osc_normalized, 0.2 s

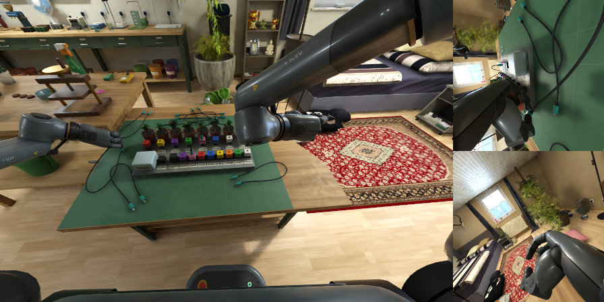R 502 -244 264, 83 -43 -35, -47 -88 -1, 5, tips 17 31 107, 25 62 109, 6 44 75, -13 40 66. L 622 458 74, 75 -8 -66, 27 94 20, 0, tips 16 -36 107, 25 -58 109, 6 -45 63, -14 -43 56. Base. Head -1 47. Camera 130 -2 525, 68 -2 -74, -3 -100 0

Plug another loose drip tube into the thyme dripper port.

[0.000, 0.000, 0.000, 0.000, 0.000, 0.000, 0.89, 0.000, 0.000, 0.000, 0.000, 0.000, 0.000, 0.000, 0.000, 0.000, 0.000, 0.000, 0.000, -0.010, -0.068, 0.045, 0.116, -0.089, -0.168, 1.00, -0.001, -0.001, 0.001, 0.000, 0.000, 0.000, 0.000, 0.000, 0.000, 0.000, 0.000, 0.000, 0.000, 0.000, 0.000, 0.000, 0.000]
